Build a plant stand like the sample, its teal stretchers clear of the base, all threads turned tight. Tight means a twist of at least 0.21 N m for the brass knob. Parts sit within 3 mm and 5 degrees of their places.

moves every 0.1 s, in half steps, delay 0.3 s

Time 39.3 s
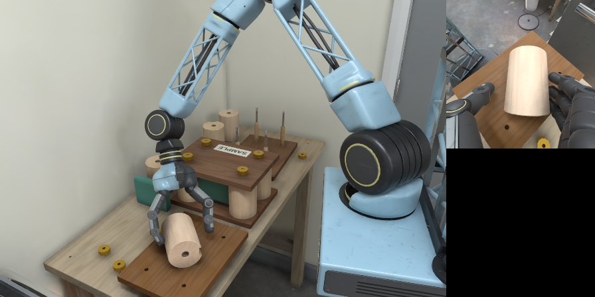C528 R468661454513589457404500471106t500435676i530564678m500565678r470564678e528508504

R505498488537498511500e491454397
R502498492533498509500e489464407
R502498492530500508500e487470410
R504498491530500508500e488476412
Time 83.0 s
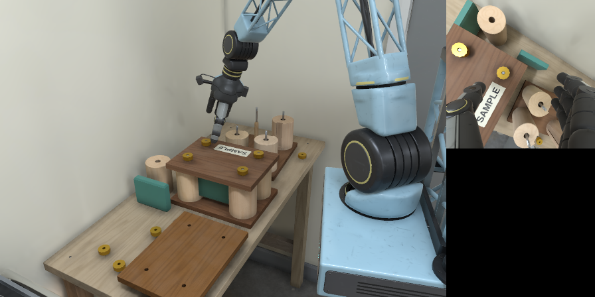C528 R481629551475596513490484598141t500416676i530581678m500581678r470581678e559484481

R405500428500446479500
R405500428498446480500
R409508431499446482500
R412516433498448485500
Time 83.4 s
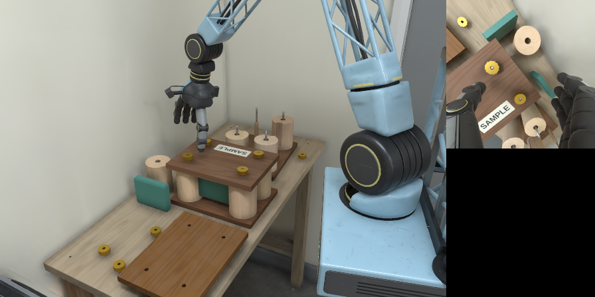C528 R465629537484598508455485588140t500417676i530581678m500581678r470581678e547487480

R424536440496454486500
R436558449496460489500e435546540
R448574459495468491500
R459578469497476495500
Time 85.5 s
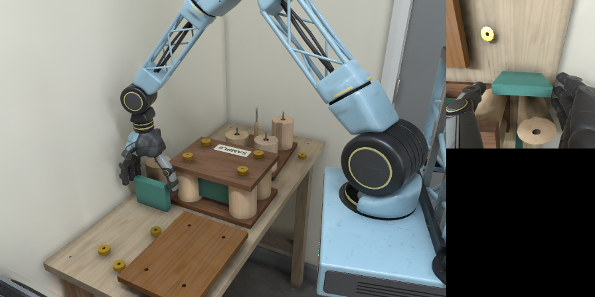C528 R437661514500600500412500547140t500417676i530581678m500581678r470581678e515509494

hold
Rt500503500i500497500m500497500r500497500
Rt500507500i500494500m500494500r500494500
Rt500510500i500491500m500491500r500491500
Rt500510500i500490500m500490500r500490500
Rt500508500i500490500m500491500r500491500
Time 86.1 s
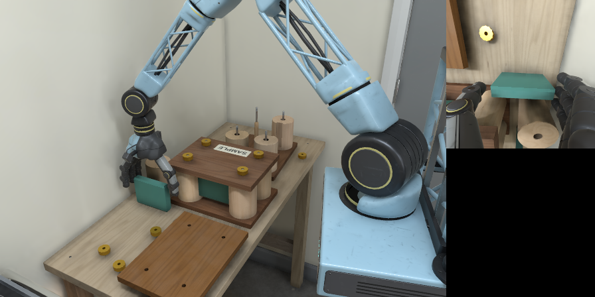C528 R437662514500600500412500547137t500418676i530579678m500579679r470579678e515509494

Ri500496500m500503500r500496500
Ri500501500m500501500r500501500
Rt500504501i500497500m500495500r500497500
Rt500516502i500490501m500486501r500490501
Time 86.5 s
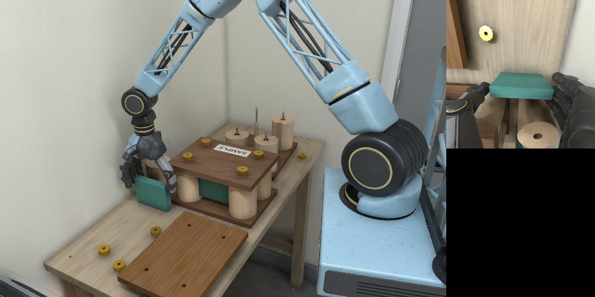C528 R437662514500600500412500547118t500429677i530567678m500570678r470568678e515509494

Rt500525501i500485501m500482501r500485501
Rm500484501
Rt500524499i500489499m500478500r500489499
Rt500517499i500494499m500477501r500494499
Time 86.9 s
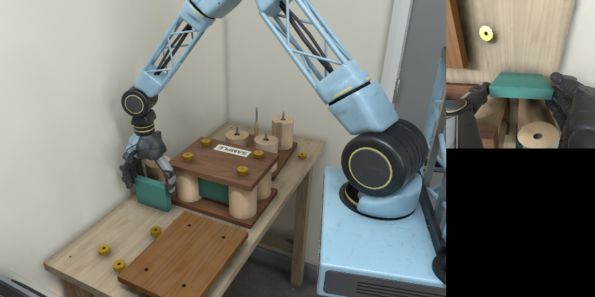C528 R437661514500600500412500547115t500433677i530560679m500571678r470560679e515509494

Rt500509499i500499499m500479501r500499499
Rt500503500i500504500m500481502r500504500
R500496500t500499500i500507500m500483502r500507500
R500492500t500499500i500507500m500486502r500507500
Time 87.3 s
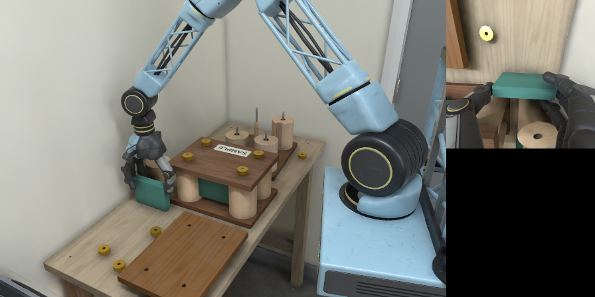C528 R437662514500600500412500547114t500437677i530551678m500575677r470551678e515509494

R495484496t500500499m500488501
R491478489i500504500r500504500
R483478480t500502500m500492500
R477486472500502500500
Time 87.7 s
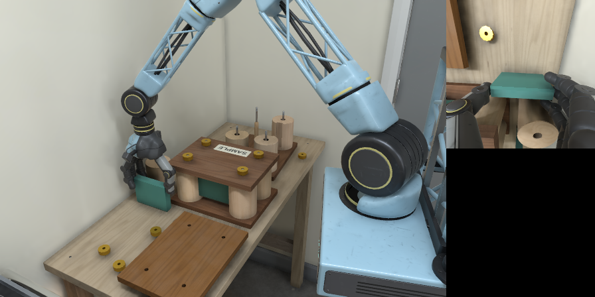C528 R437660514500600500412500547116t500430676i530558678m500570678r470558678e515509493

R474498471t500502501
R479510475i500501500r500501500
R489516485
R494514494
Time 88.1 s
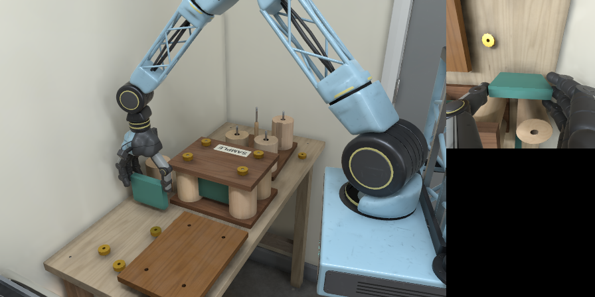C528 R433657509500600500412500548117t500428675i530560678m500568677r470560679e514508490

R500506500498502501500
Ri500501500
hold
Rr500501500
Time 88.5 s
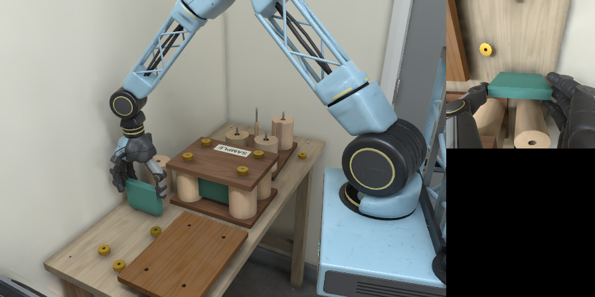C528 R431660507500600500412500548117t500427676i530560678m500568677r470560679e511510490

hold
R500502500
R500504500
R500508500e497506506
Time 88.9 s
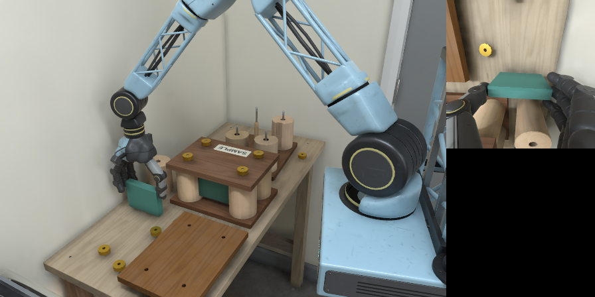C528 R431660507500600499413500549117t500427676i530561679m500568677r470561679e511510490

R500508500e497506506
R500510500e496506505
R499508498e497506502
R502496499e501498497
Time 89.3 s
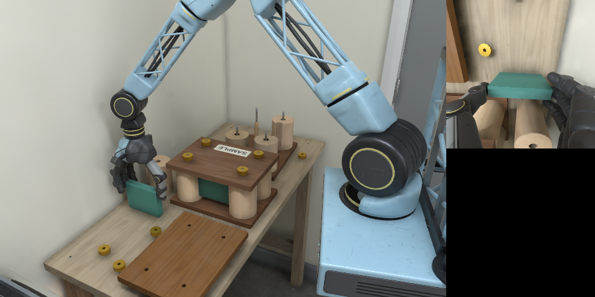C528 R431662507500600499413500549117t500427676i530561679m500568677r470561679e511510491

Re501496497
R500496500
hold
hold
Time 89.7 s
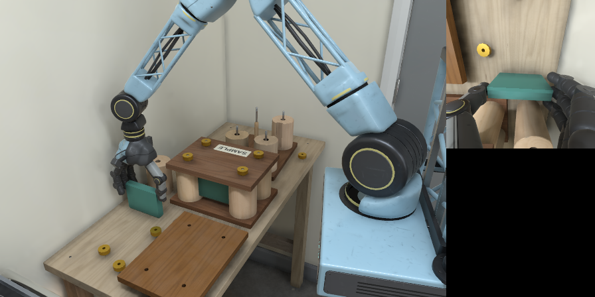C528 R431662507500600499413500549117t500427676i530561679m500568677r470561679e511510491

hold
Rt500502501m500497501
R500498500t500501500m500499500
Rt500499500m500501500
Ri500501500r500501500
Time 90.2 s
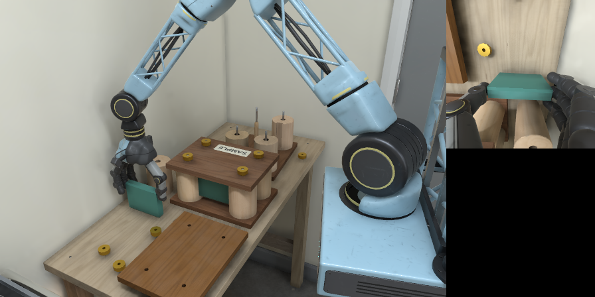C528 R431662507500600499413500549117t500427676i530561679m500568677r470561679e511510491

Rt500499500i500502500m500501500r500502500
Rt500498500i500503500m500501500r500503500
Rt500495500i500505500m500505500r500505500
R500498500t500494500i500511500m500507500r500511500
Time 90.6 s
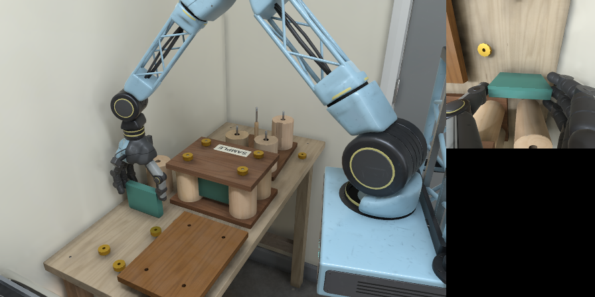C528 R431662507500600499413500549120t500426676i530562679m500569677r470562679e511510491

R500488500t500493500i500514500m500509501r500514500
R500476500t500492500i500515499m500509500r500514499
R500460500
R500450500t500497500m500502500r500505499
R500454500t500501500
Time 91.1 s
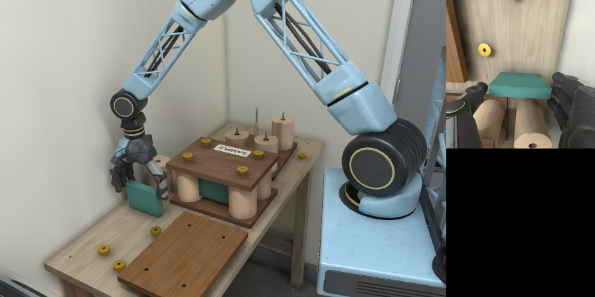C528 R431659507500600499413500549137t500418676i530576679m500579678r470576679e512509490

R499466498
R499482498r500501500
hold
hold
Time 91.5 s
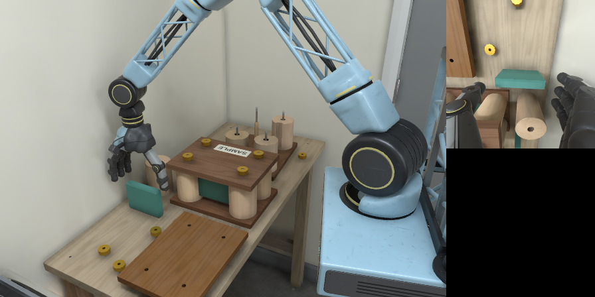C528 R431650507500600500413500549141t500417676i530581678m500581678r470580678e516505488

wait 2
R501494502500494500500t500502500i500498500m500498500r500498500
R501488502500486500500t500506500i500494500m500494500r500494500
R500476500500472500500t500509500i500491500m500491500r500491500
R500466500500458500500t500511500i500489500m500489500r500489500
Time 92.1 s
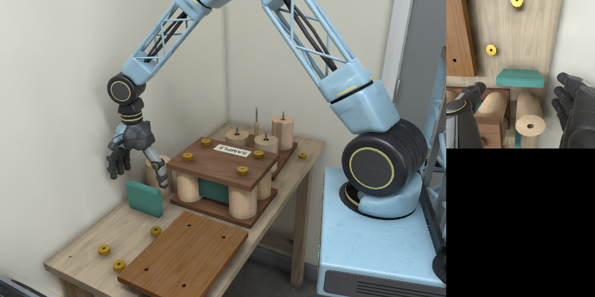C528 R431650507500600499413500548141t500417676i530581678m500581678r470581678e516505488

R500458500500446500500t500509500i500489500m500489500r500489500
R500458500500440500500i500489500m500489500r500489500e531492517
R500468500500438500500t500505500i500488500m500489500r500488500e526498522
R498480501500438500500t500506500i500488500m500488500r500488500
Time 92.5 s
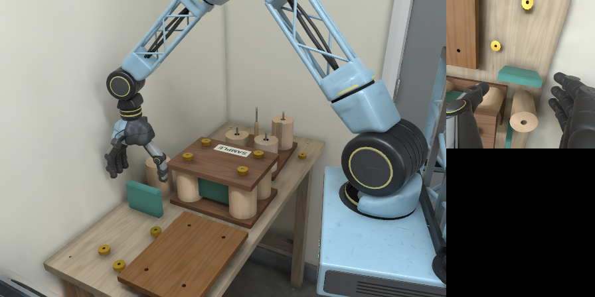C528 R431643507500600500402500522118t500428676i530569678m500569678r470569678e520503489

R498490501500438500500t500507500i500488500m500488500r500488500
R499498498500438500500t500509500i500488500m500488500r500488500
R500506500500438500500t500510500i500488500m500488500r500488500
R500514500500438500500t500510500i500488500m500488500r500488500
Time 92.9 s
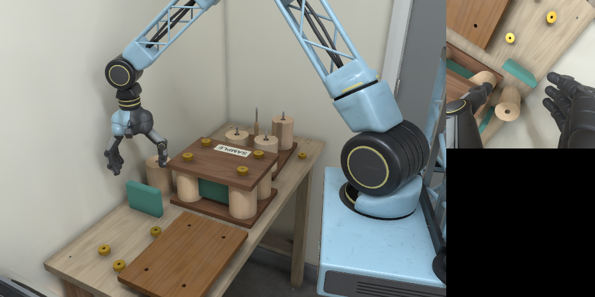C528 R431638507500600500401500483101t500433676i530557678m500557678r470557678e525503493

R498526501500438500500t500510500i500495500m500495500r500495500
R500536500500438500500t500510500i500495500m500495500r500495500e497530543
R500542500499444498500t500510500m500497500r500497500e496532541
R500538500498452501500t500511500
